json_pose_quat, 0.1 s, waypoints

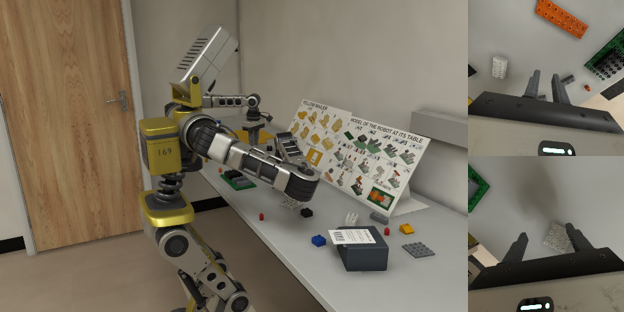R 371 -102 71, 18 30 -94, 86 -51 0, 76. L 441 331 113, -1 2 -100, -91 -42 0, 24. Base. Camera -290 -1291 644, 34 89 -32, 93 -37 -4
{"right": {"position": [0.371, -0.102, 0.071], "rotation": [0.087, -0.855, -0.488, -0.153], "gripper": 0.076}, "left": {"position": [0.441, 0.331, 0.113], "rotation": [0.005, -0.841, 0.540, 0.009], "gripper": 0.024}, "base": [0.000, 0.000, 0.000]}

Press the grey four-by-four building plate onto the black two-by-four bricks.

{"right": {"position": [0.400, -0.176, 0.073], "rotation": [0.067, -0.900, -0.405, -0.148]}, "left": {"position": [0.440, 0.331, 0.113], "rotation": [0.009, -0.844, 0.536, 0.008]}}
